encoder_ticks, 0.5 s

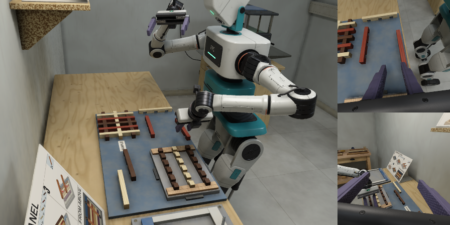R joints 73 16 -31 126 -113 77 33, 395 86 435, 38 89 -23, 90 -42 -13, 128. L joints 101 92 -110 119 -57 65 -70, 341 263 84, 3 -65 -76, -100 -5 0, 38. Torso joints 362. Base. Camera 686 1284 706, -23 -86 -46, -97 23 6
2873,2225,1694,3477,759,2919,2423,128,3195,3092,800,3406,1405,2783,1248,38,362,0,0,2048

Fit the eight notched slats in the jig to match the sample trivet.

2874,2225,1693,3477,758,2919,2424,128,3154,3083,797,3542,1326,2673,1367,38,362,0,0,2048
